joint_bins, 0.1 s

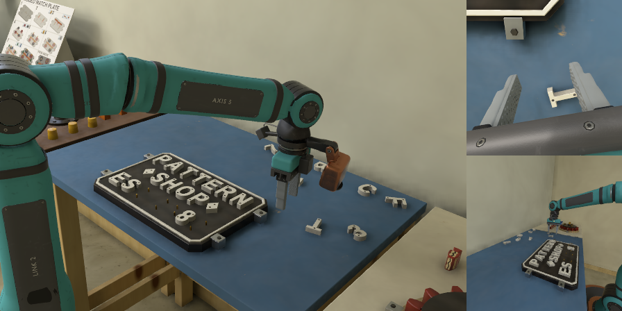R joints 43 -6 109 1 77 56, 448 -364 69, 0 1 -100, 99 -16 0, 58. Camera -517 -557 652, 85 29 -44, 34 -94 4

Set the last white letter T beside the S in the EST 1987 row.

131 133 124 127 127 122 135
